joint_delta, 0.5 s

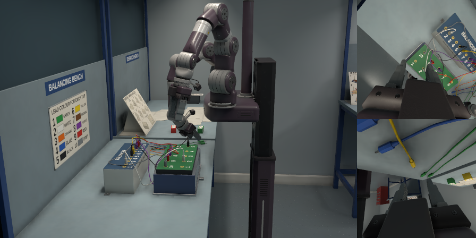R joints -33 42 56 81 -19 46 0, 212 -152 74, -44 -56 -70, 79 -61 0, 50. L joints 58 -11 31 118 13 29 -33, 246 445 338, 21 14 -97, 58 -82 1, 50. Torso joints 867. Base. Camera 59 1917 696, 11 -96 -24, -99 -11 -2

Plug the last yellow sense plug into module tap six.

R480538494468489499498500 L501501500499502501497500 B500500500
